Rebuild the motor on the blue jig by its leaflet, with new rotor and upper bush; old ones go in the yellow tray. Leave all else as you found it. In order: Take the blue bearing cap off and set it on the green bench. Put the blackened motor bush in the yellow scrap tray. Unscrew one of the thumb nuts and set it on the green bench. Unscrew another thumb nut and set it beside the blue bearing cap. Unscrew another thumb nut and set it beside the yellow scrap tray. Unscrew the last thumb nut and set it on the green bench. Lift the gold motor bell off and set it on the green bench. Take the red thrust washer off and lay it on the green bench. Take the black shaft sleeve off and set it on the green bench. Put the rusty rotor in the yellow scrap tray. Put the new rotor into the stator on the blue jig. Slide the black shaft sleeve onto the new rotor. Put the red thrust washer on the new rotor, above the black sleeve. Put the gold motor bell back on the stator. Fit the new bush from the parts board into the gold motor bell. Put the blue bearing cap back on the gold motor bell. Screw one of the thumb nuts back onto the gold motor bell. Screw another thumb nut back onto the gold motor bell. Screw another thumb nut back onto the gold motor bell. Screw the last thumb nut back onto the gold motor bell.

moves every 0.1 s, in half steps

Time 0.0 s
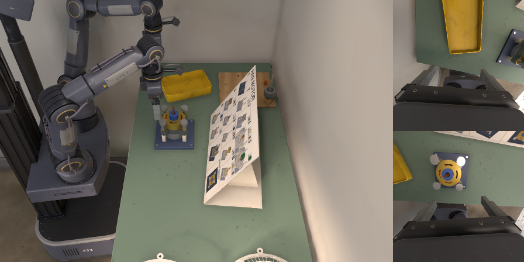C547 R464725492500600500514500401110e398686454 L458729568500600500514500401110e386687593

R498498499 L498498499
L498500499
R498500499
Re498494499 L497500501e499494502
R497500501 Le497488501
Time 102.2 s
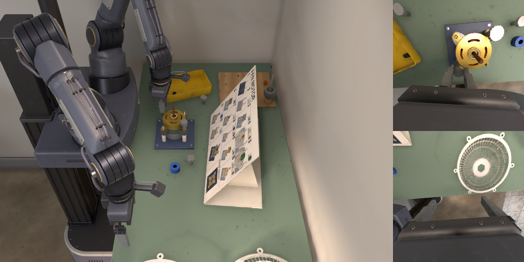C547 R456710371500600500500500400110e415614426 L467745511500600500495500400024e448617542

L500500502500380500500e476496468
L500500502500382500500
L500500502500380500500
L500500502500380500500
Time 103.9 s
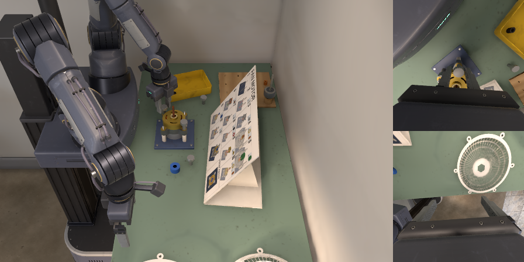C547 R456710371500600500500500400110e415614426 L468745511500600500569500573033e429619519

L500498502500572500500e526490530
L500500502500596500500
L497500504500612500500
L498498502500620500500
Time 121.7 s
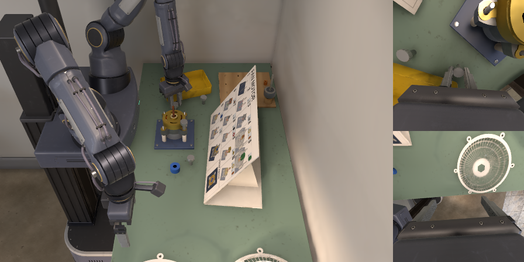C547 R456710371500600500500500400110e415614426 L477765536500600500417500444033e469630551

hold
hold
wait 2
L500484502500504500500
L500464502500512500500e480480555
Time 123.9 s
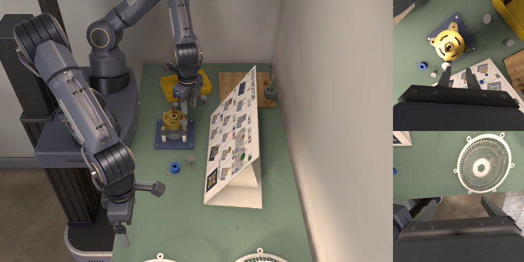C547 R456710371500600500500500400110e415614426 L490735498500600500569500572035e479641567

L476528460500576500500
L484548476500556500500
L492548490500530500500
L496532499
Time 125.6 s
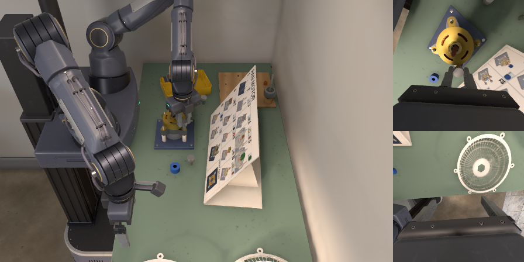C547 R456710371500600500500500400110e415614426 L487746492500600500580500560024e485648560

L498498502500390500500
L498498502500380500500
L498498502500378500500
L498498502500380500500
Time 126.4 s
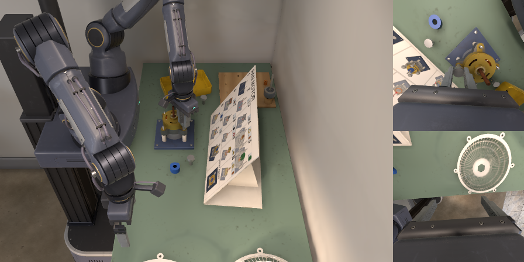C547 R456710371500600500500500400110e415614426 L487746492500600500427500568024e475635549

L498498502500380500500
L498498502500382500500e477482475
L498498502500382500500
L498498502500380500500
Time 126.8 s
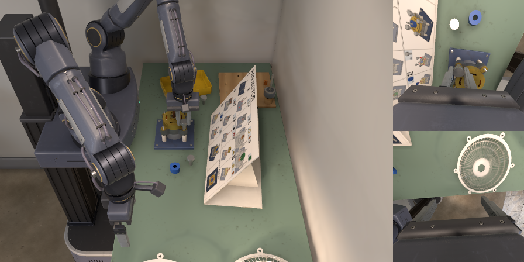C547 R456710371500600500500500400110e415614426 L487745492500600500401500485024e469630543

L498498502500382500500
L498498502500382500500
L498498502500380500500
L498498502500380500500
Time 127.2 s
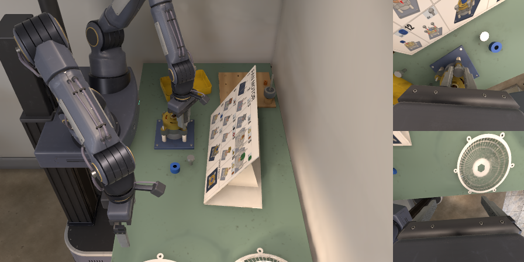C547 R456710371500600500500500400110e415614426 L487745492500600500449500414024e462627536

L498498502500378500500
L498498502500382500500
L498498502500382500500
L498498502500382500500
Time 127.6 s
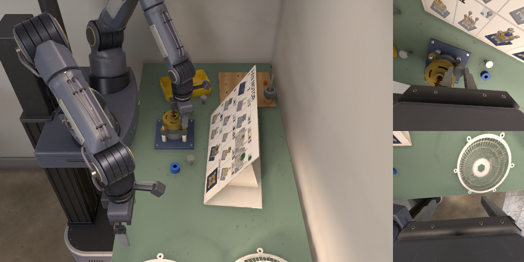C547 R456710371500600500500500400110e415614426 L487745492500600500537500407024e455625528

L498498502500382500500
L498498502500380500500
L498498502500382500500
L498498502500378500500
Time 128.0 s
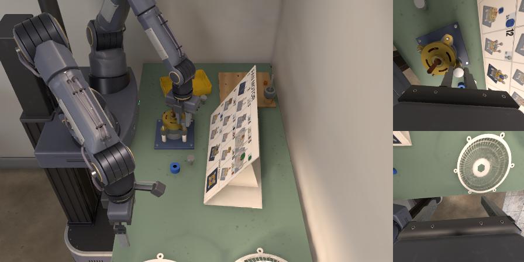C547 R456710371500600500500500400110e415614426 L487745492500600500595500470024e447625520

L498498502500380500500
L498500502500384500500
L498500502500388500510
L498498502500418500509
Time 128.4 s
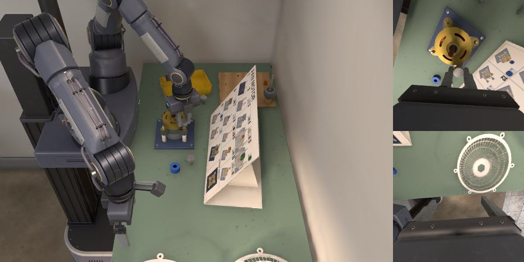C547 R456710371500600500500500400110e415614426 L487745492500600500584500555024e439627511

L498500502500456500500
L498500502500482500500
hold
hold
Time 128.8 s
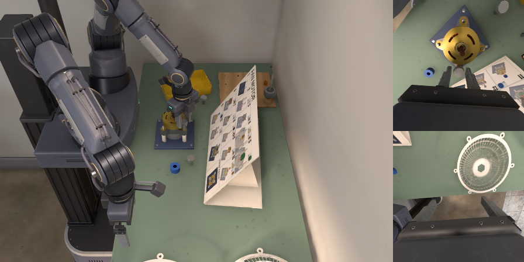C547 R456710371500600500500500400110e415614426 L487745492500600500570500571033e437628508

hold
L500498502
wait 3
L497498504500534500500e515494517
L497498504500572500500
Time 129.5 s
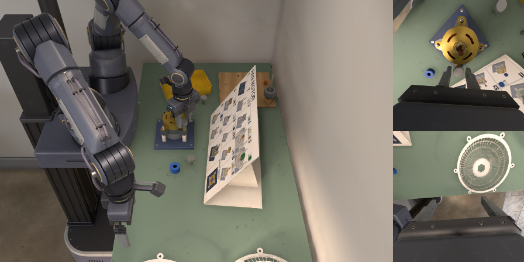C547 R456710371500600500500500400110e415614426 L487745492500600500577500564033e439627510

L498498502500600500500
L498500502500614500500
L498500502500620500500
L500498502500618500500
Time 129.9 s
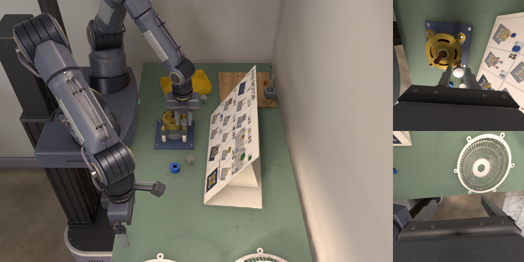C547 R456710371500600500500500400110e415614426 L487745492500600500599500488033e446625518

L498498502500618500500
L498498502498620500500
L498498502498618500500
L500500502500620500500
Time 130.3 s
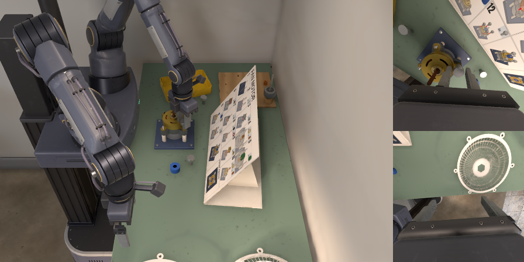C547 R456710371500600500500500400110e415614426 L487745492500600500553499415033e453625527

L498500502500620500500
L498498502500618500500
L498498502500620500500
L498500502500618500500
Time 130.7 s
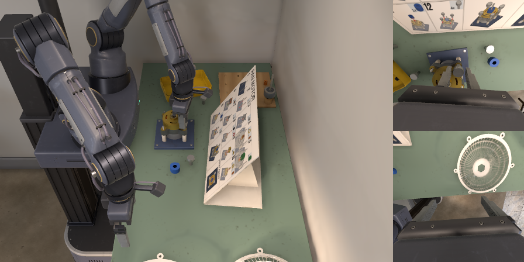C547 R456710371500600500500500400110e415614426 L487745492500600500467500406033e460626534

L498500502500620500500
L498498502500618500500
L500498502500618500500
L500500502500620500500
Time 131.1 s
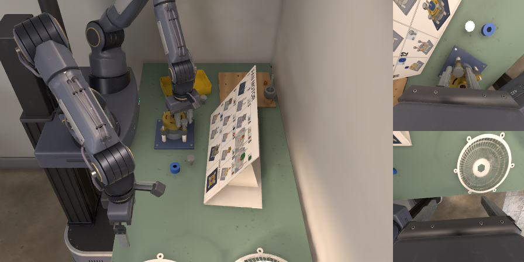C547 R456710371500600500500500400110e415614426 L487745492500600500406500467033e467629542

L498500502500618500500
L498498502498618500500
L497498504498620498500
L497500504500620498500
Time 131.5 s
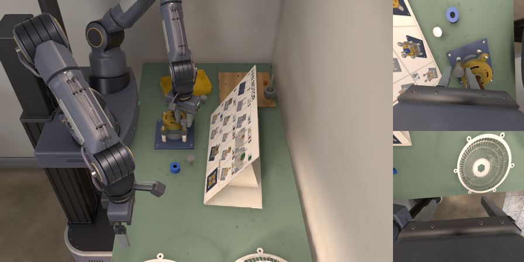C547 R456710371500600500500500400110e415614426 L487745492500600500416500554033e473634549

L498500502500618500500
L498500502500620500500e532534531
L500498502500618500500
L498500502500620500500
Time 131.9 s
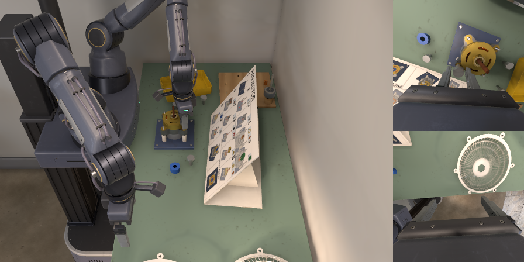C547 R456710371500600500500500400110e415614426 L487745492500600500489500599033e480641555

L498498502500618500500
L498500502500620500500
L500500502498618500500
L498500502498612500467
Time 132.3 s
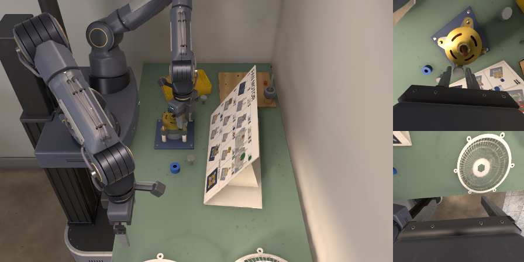C547 R456710371500600500500500400110e415614426 L487745492500600500571500570033e484647559

L498498502500578498500
L498498502500544498500
L498498502500518500500
hold
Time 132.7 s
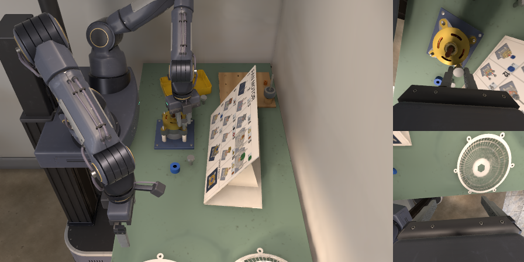C547 R456710371500600500500500400110e415614426 L487745492500600500593500537025e486649561

hold
hold
hold
L498500502500466500500
L498500502500428500500
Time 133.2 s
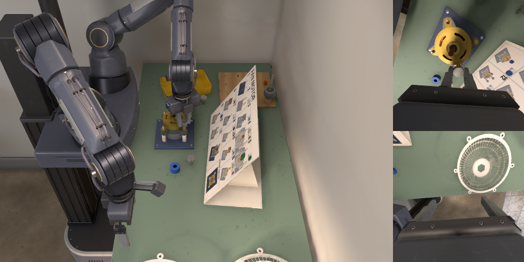C547 R456710371500600500500500400110e415614426 L487745492500600500585500553024e485649560

L498500502500402502500
L498500502500390502500e486478487
L498500502500380500500
L498500502500380500500
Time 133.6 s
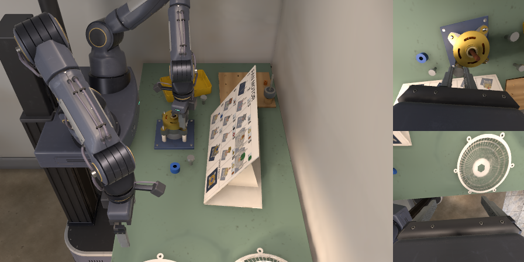C547 R456710371500600500500500400110e415614426 L487745492500600500518500598024e482643557

L498500502498382500500
L498500502498382500500
L498500502500380500500
L498500502500380500500
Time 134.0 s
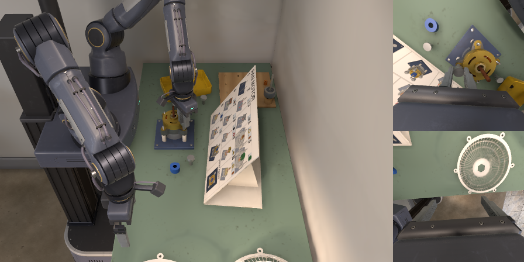C547 R456710371500600500500500400110e415614426 L487745492500600500435500576024e476637551

L498500502500378500500
L498500502500380500500
L498500500500382500500
L498500500500382500500
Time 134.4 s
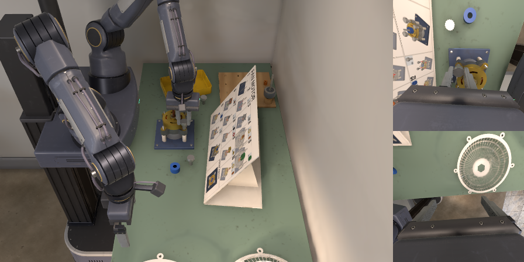C547 R456710371500600500500500400110e415614426 L487745492500600500400500497024e470631545

L498500500500380500500
L498500500500378500500e473484472
L498500500500382500500
L498500500500380500500
